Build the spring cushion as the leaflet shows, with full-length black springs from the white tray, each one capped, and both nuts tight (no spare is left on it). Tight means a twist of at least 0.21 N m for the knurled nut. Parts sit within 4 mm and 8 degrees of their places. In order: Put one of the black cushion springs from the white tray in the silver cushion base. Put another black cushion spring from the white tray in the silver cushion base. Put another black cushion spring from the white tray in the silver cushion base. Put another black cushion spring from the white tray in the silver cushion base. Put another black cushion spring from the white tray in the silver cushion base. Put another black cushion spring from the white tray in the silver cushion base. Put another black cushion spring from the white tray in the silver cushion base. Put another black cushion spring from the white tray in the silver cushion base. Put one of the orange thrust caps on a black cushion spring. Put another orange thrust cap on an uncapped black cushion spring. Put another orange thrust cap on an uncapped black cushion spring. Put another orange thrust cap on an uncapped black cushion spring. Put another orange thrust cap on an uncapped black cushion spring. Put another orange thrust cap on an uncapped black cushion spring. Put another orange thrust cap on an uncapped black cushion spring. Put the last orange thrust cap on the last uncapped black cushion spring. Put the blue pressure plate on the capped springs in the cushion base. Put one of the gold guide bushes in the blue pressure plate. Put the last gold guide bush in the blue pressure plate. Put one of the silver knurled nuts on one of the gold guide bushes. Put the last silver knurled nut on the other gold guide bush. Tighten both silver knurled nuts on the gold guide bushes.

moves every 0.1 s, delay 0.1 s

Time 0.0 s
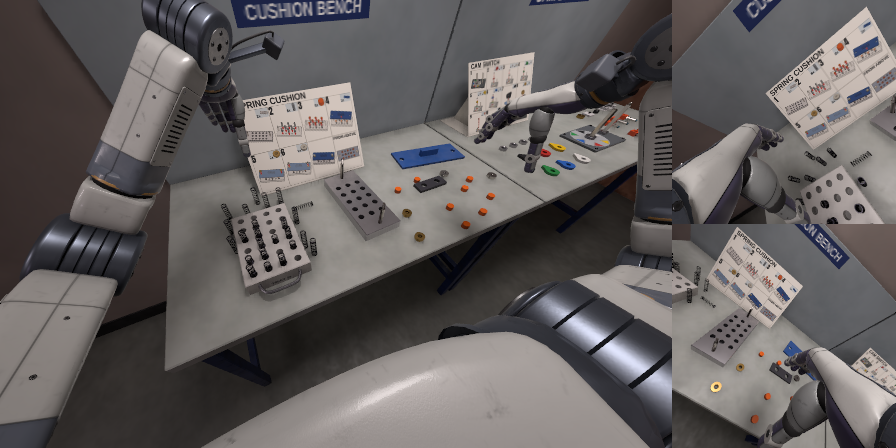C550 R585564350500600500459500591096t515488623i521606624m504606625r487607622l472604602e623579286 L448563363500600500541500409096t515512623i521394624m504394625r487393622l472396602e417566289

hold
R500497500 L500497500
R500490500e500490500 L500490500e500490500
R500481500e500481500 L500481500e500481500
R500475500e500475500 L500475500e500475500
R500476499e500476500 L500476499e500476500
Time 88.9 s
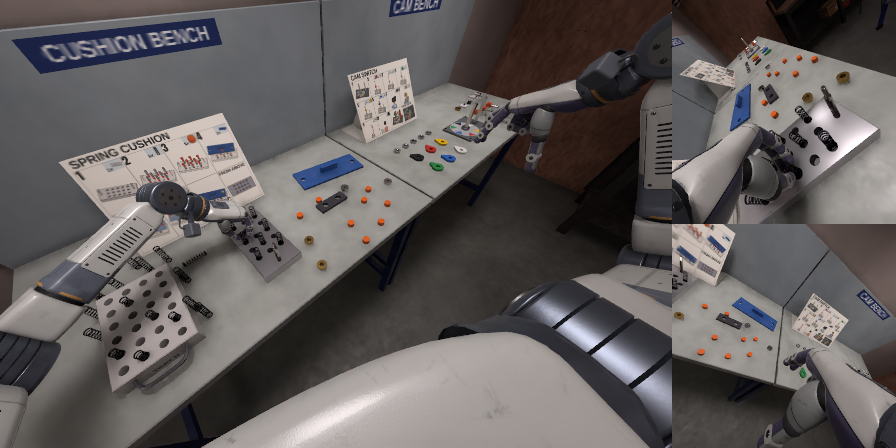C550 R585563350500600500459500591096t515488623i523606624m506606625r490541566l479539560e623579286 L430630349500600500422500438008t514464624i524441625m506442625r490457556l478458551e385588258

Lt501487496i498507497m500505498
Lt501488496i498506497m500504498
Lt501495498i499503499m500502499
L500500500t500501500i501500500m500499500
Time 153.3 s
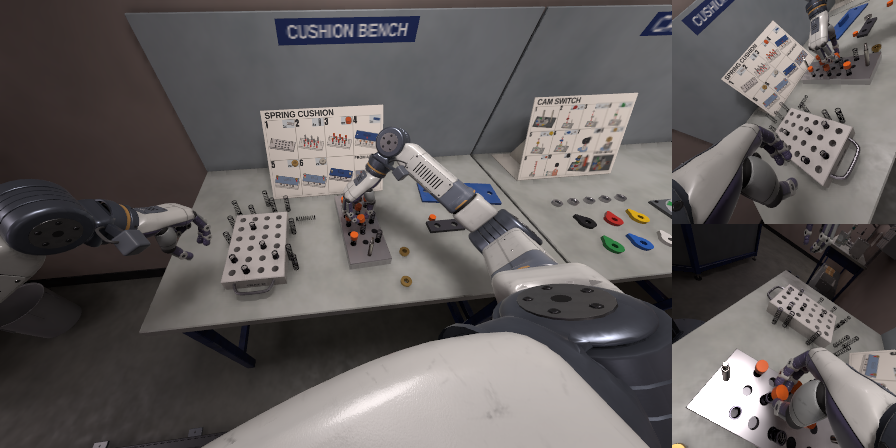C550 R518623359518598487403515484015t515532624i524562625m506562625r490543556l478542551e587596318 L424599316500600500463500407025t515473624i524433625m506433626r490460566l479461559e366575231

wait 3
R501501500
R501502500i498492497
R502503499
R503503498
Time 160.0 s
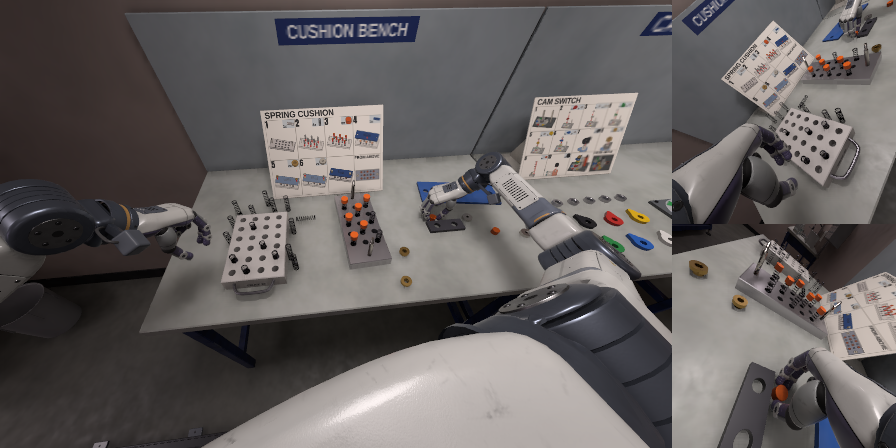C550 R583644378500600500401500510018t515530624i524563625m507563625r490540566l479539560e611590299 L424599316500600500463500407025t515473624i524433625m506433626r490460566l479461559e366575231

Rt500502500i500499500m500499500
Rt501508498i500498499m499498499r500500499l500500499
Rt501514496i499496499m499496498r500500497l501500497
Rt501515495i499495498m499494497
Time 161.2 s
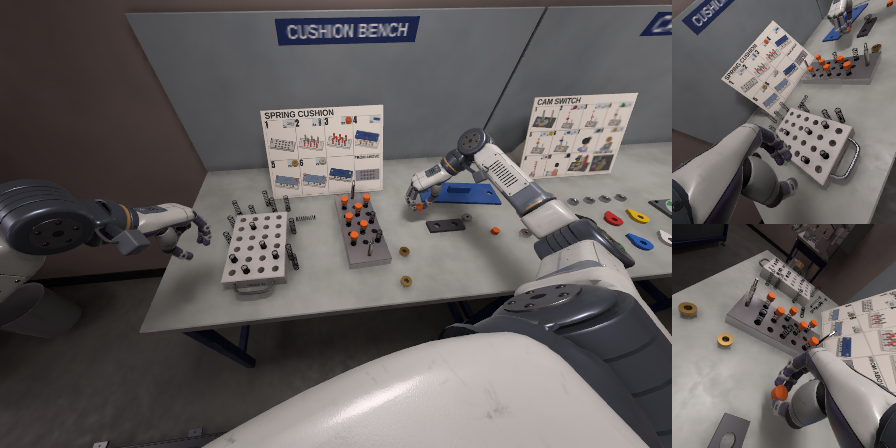C550 R561626375506600494400506500015t515531624i524561625m506561625r491540558l479539553e607588306 L424599316500600500463500407025t515473624i524433625m506433626r490460566l479461559e366575231

R439487492495492496500r499501499l500501499
R438489492495492495500
R441492492496493495500
R447496493497493496500r500501499l500501499
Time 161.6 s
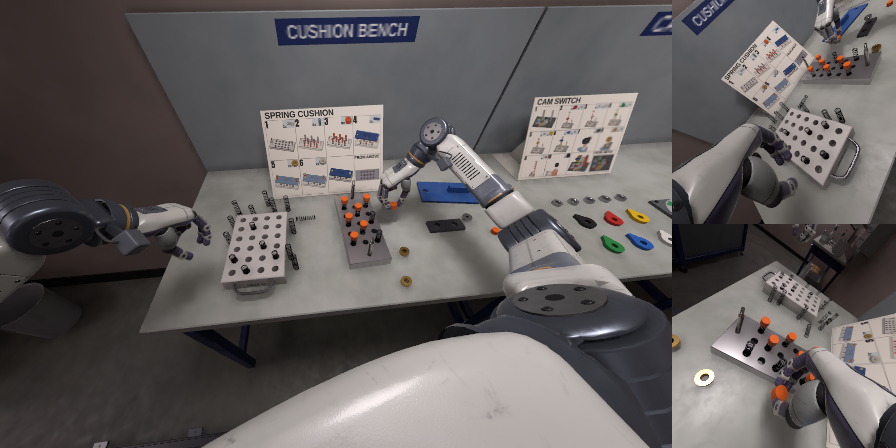C550 R538622372514598489401512489015t515531624i524561625m506561625r490541557l479540552e594592316 L424599316500600500463500407025t515473624i524433625m506433626r490460566l479461559e366575231

R459501495497495497500
R472505496498496498500
R485506498
hold
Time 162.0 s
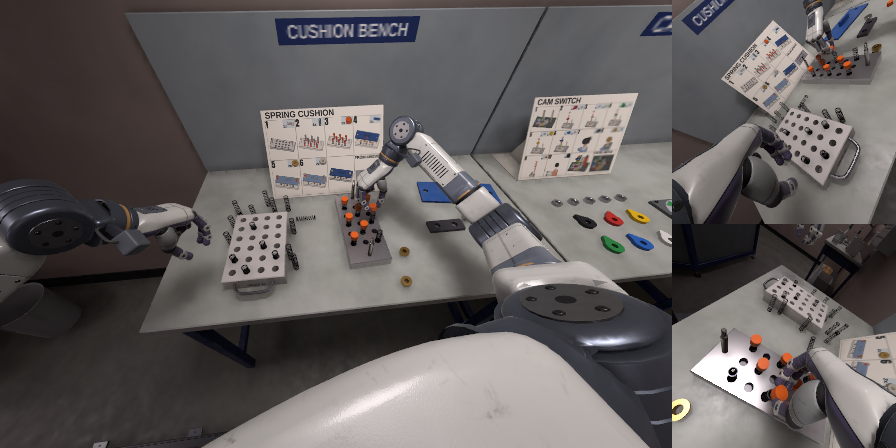C550 R526623370518598487403515483015t515531624i524561625m506561625r490542556l478541551e586594320 L424599316500600500463500407025t515473624i524433625m506433626r490460566l479461559e366575231

R499501500
hold
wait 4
R500501500
R500502500
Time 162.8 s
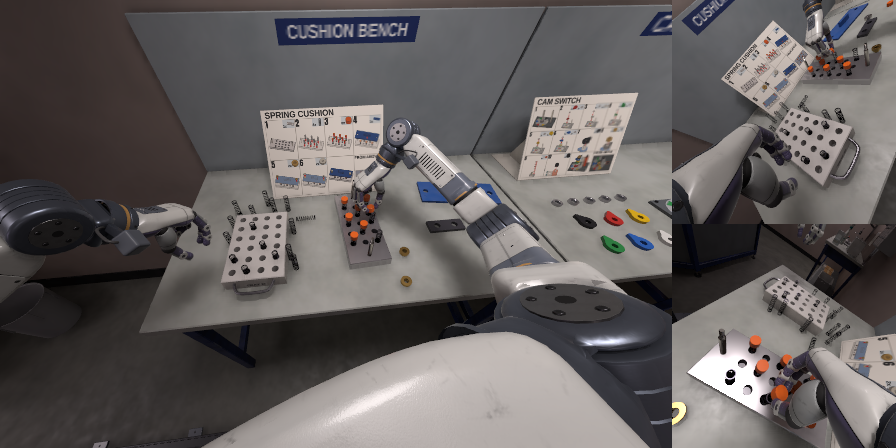C550 R526624370517598487403515483015t515531624i524561625m506561625r490542556l478541551e585594320 L424599316500600500463500407025t515473624i524433625m506433626r490460566l479461559e366575231

R501504500
R502504499
R503503498
R504502497
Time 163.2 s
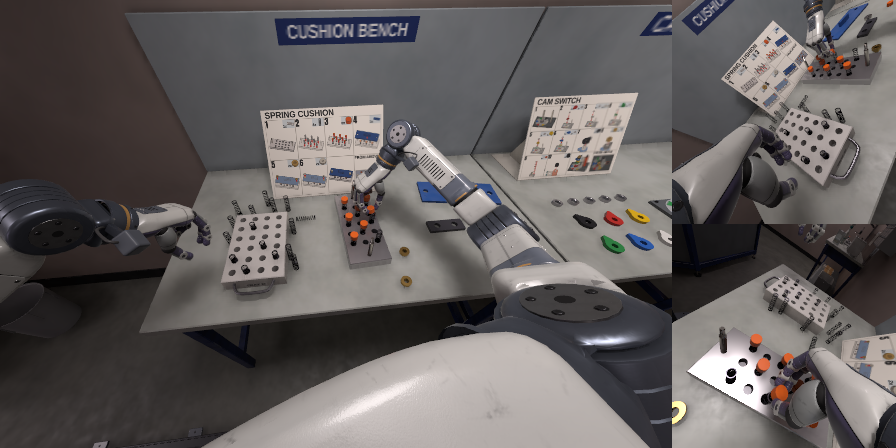C550 R526625370517598487403515483015t515531624i524561625m506561625r490542556l478541551e586594320 L424599316500600500463500407025t515473624i524433625m506433626r490460566l479461559e366575231

R504503497
R504503497
R503503497501500502500
R502504498503500505500
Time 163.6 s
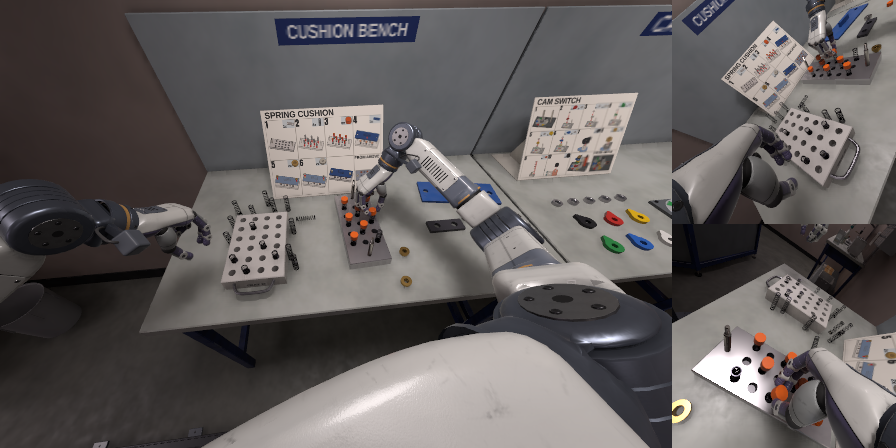C550 R528626369517598488402515483015t515531624i524561625m506561625r490542556l478541551e588595318 L424599316500600500463500407025t515473624i524433625m506433626r490460566l479461559e366575231

R502505499506499508500
R502504499508499510500
R502504499508499510500
R501504499506500509500
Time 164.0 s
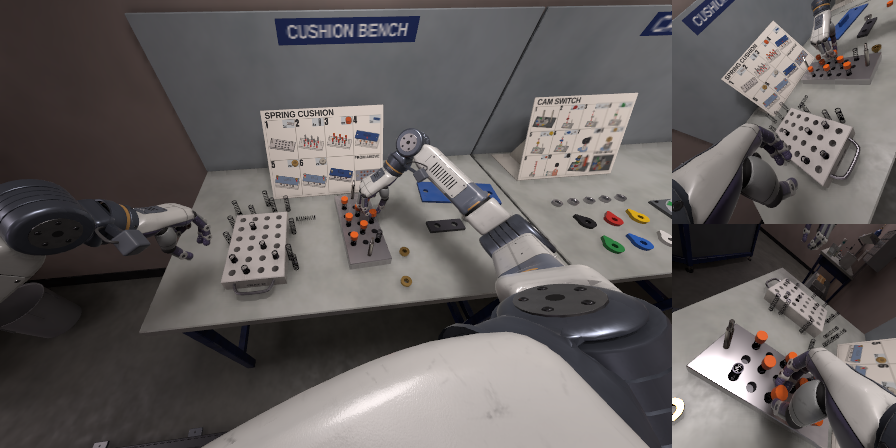C550 R528628369505600496402505483015t515531624i524561625m506561625r490542556l478541551e593597313 L424599316500600500463500407025t515473624i524433625m506433626r490460566l479461559e366575231

R501504500504500506500
hold
hold
hold
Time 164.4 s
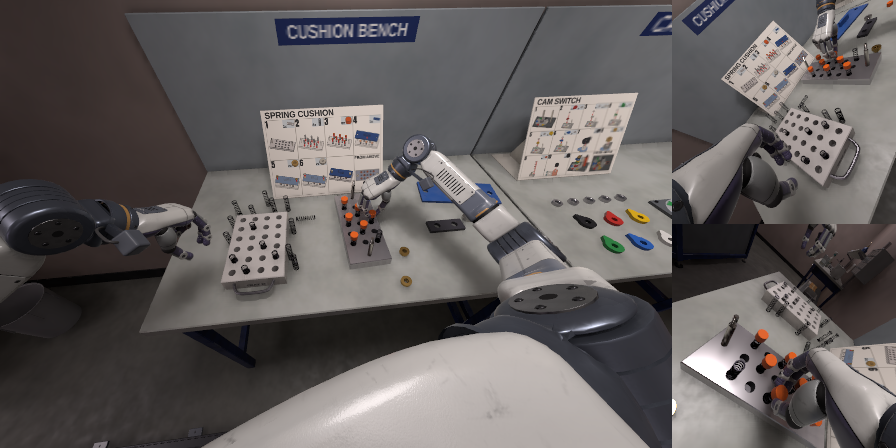C550 R528628369500600500401500483015t515531624i524561625m506561625r490542556l478541551e595598311 L424599316500600500463500407025t515473624i524433625m506433626r490460566l479461559e366575231

R500500500t500507498i499497499m500497499
Rt500499500i500499500m500499500
Rt500498500i500502500m500502500
Rt500496500i500504500m500504500
Rt500495500i500507500m500508500r500499502l500499501
Rt500495500i500506500r500497503l501498503
